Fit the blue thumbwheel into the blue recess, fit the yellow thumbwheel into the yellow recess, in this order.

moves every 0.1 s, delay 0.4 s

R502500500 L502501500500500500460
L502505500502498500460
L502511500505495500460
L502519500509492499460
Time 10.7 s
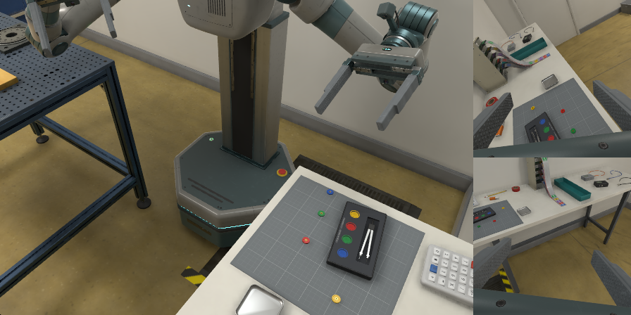C543 R417588439534549420406512468128e358624522 L552606398440540430435527571128e620643496

L502526500512488498460
L502531499515486498475
L502533500516484498500
L503533499516484498500
L503533500516485498500
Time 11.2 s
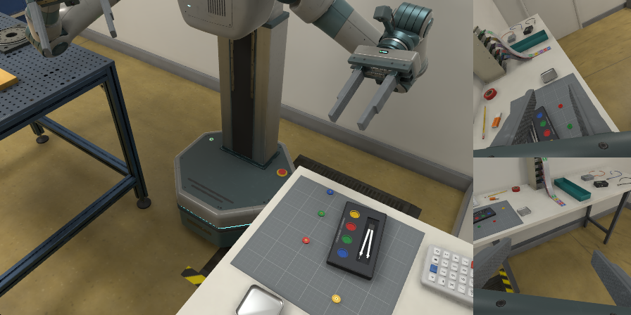C543 R417588439534549420406512468128e358624522 L552610398445545430431523569043e621642496

L504533499517485498500
L503533500517485498500e508475471
L502533500517484497500
L502533501516484497500
L503533501516484497500
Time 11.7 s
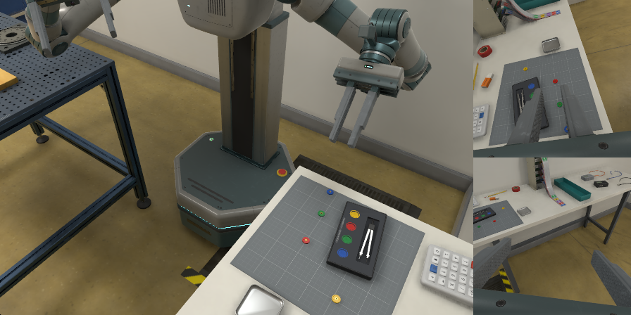C543 R417588439534549420406512468128e358624522 L553624398462563432417510555028e624637492

L503533500516485498500
L503534500516485498500
L503534500516485498500
L503534501517484498500e499473464
L504533501517484498500
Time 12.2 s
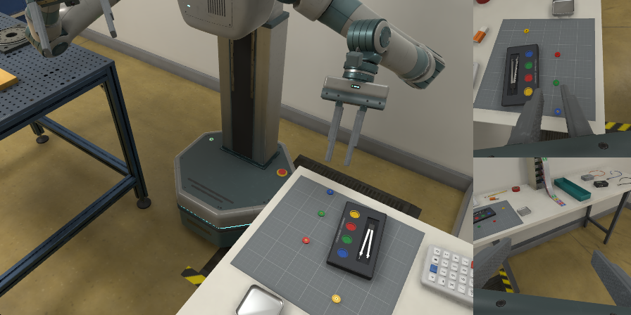C543 R417588439534549420406512468128e358624522 L553638398480579442406502535028e626629482

L503529500515486498500
L503524500511489498500
L502515500507493499500
L502508501
hold
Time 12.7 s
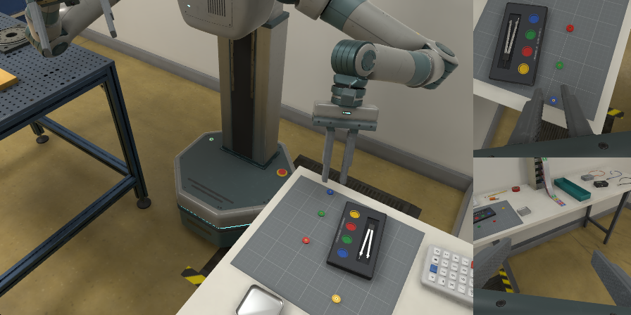C543 R417588439534549420406512468128e358624522 L554652398495592461401499512028e626621469

hold
hold
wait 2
L502502500
L503502500
hold
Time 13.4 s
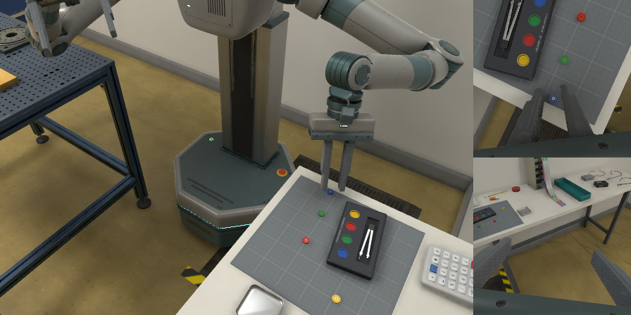C543 R417588439534549420406512468128e358624522 L554657398499595469400500504028e625617463

L502502500
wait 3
L501506500
L501510500
L501513501
L501511500
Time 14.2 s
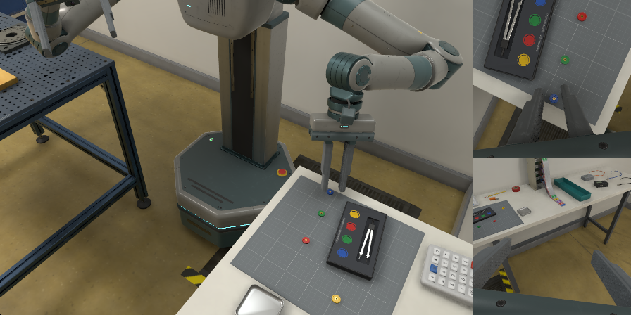C543 R417588439534549420406512468128e358624522 L555657397499595469400500504028e625617464

L501509500
L501506500
L501504500
hold
hold
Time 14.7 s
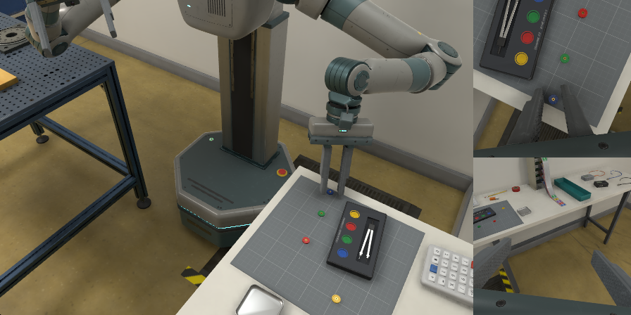C543 R417588439534549420406512468128e358624522 L554661398499595469400500504028e625618465

hold
hold
L502501500500500500485
hold
hold
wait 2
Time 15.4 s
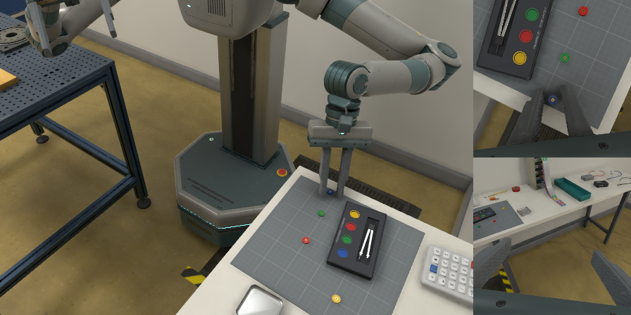C543 R417588439534549420406512468128e358624522 L554662397499595469400500504028e625618465

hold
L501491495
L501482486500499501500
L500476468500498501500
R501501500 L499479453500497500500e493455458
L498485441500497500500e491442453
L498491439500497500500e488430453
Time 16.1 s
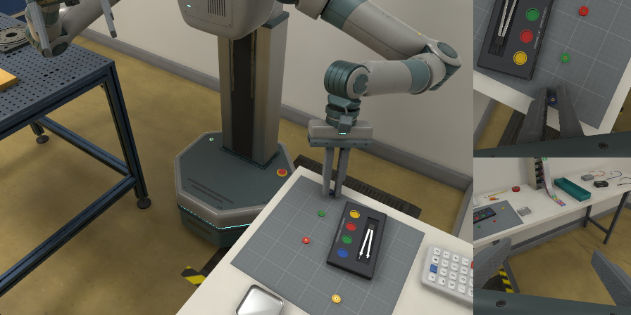C543 R417588439534549420406512468128e358624522 L554662397499595469400500504015e625618465

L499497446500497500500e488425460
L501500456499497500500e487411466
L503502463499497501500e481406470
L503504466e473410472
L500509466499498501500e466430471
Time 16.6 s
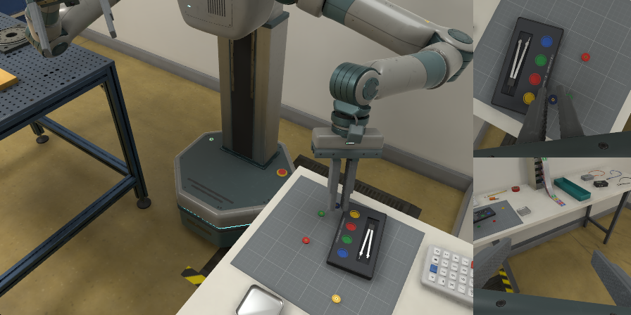C543 R417588439534549420406512468128e358624522 L553653378500595469400500500015e622601449

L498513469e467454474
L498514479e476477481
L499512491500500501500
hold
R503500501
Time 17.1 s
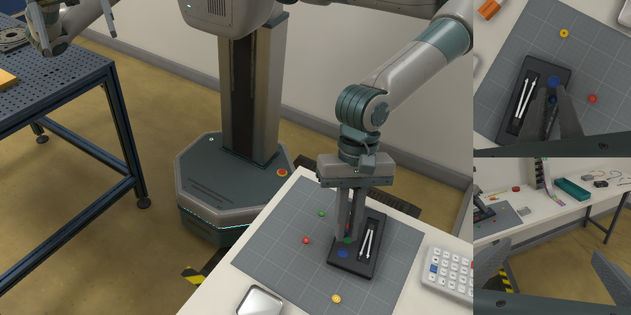C543 R417588439534549420406512468128e358624522 L554654360502595469400500496015e613565436

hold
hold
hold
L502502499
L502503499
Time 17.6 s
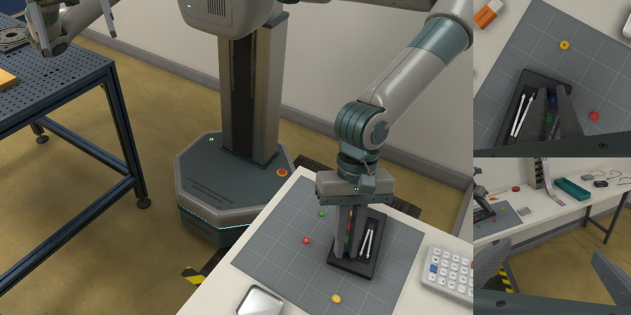C543 R417588439534549420406512468128e358624522 L553657355502595469400500495015e608560431

L502504499
L501505500
L501504500
L501504500
hold
hold
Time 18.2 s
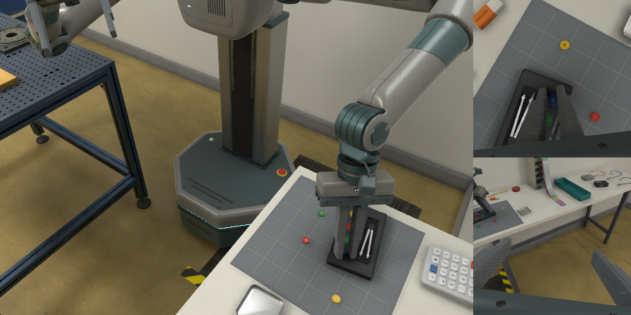C543 R417588439534549420406512468128e358624522 L553658355501595469400500495015e607561431

hold
hold
L502502500
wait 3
L502501499500500500513
hold
hold
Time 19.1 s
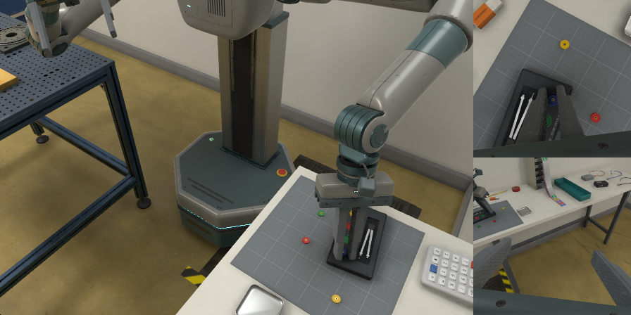C543 R417588439534549420406512468128e358624522 L553659355501595469400500495015e607561431

L501501500
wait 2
L500493496
L498485489499500500500
L493480475498500500500
L489485462497500500500
L485495453497500500500
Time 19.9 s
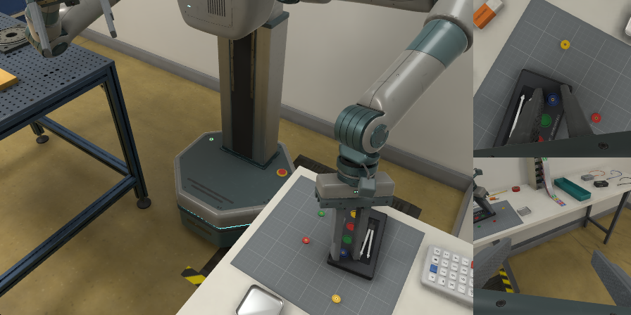C543 R417588439534549420406512468128e358624522 L553659355502595469400500495028e607561431

L484505451497500500500
L487513462497500500500
L493516474
L498512488
L500506495
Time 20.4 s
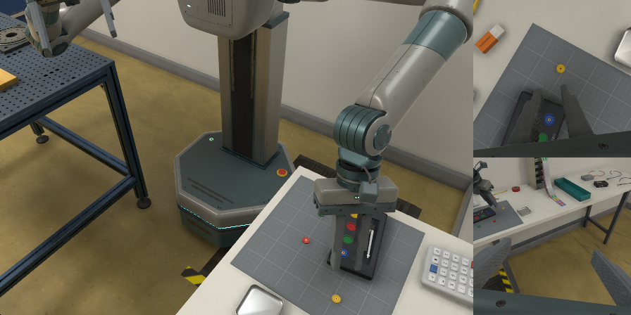C543 R417588439534549420406512468128e358624522 L549653343502594466400500495028e598554425

L501502498499500501500
hold
hold
L501506499
L502510499
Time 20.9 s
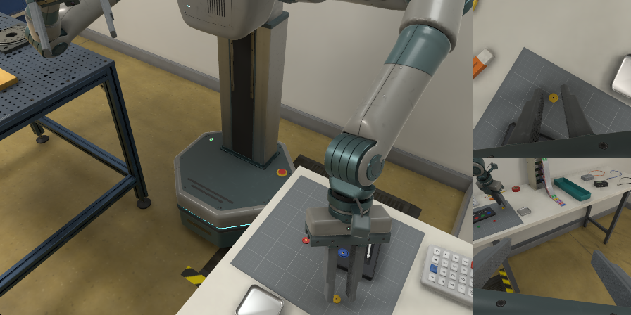C543 R417588439534549420406512468128e358624522 L546657333502593464400500495028e587554418

L502512499
L502511499
L501508500
L501506500
L501504500
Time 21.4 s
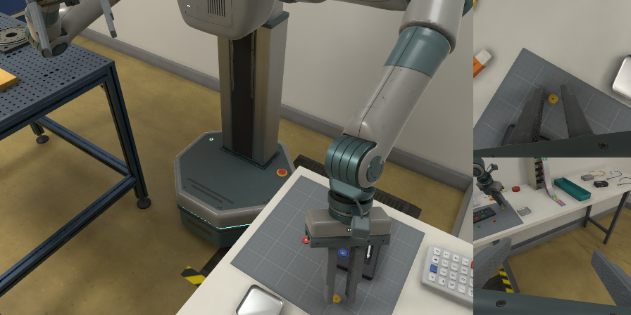C543 R417588439534549420406512468128e358624522 L546659332502593464400500495028e587555417

hold
hold
hold
L501501500500500500485
hold
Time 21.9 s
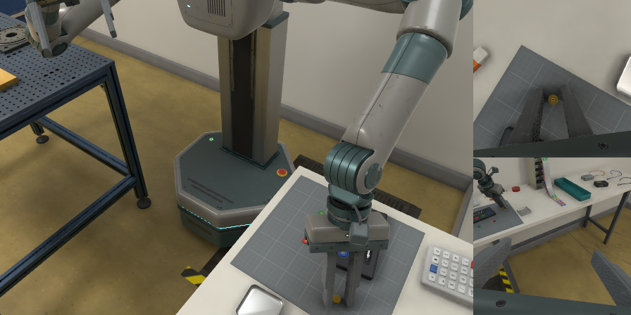C543 R417588439534549420406512468128e358624522 L546662332502593464400500495028e586556417

hold
hold
hold
hold
L503492505500499500500
L506483512
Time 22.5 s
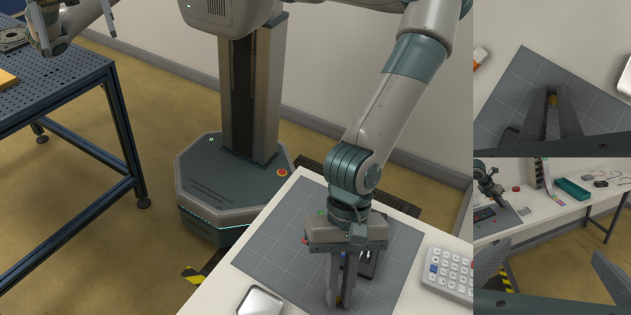C543 R417588439534549420406512468128e358624522 L546662332502593464400500495015e586556417

L513477527500498500500e530490521
L519479541500497500500e543497529
L523486550500497500500
L522491551500497500500e552523537
L520496547501497500500e550545536
L518499541
L516501537501498500500
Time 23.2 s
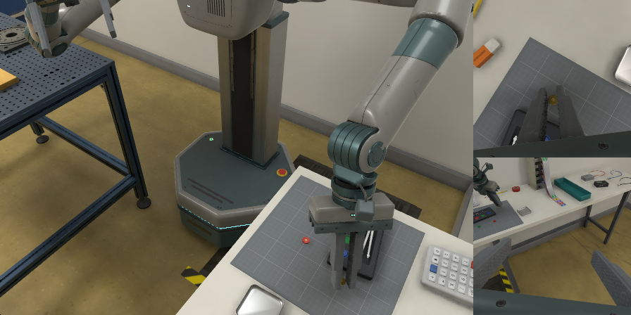C543 R417588439534549420406512468128e358624522 L549655340503593463400500493015e596554423

L516503538500498500500e524588533
L518506545500497500500e517588537
L523508547e513570539
L522511543501497499500
L517512532501497499500
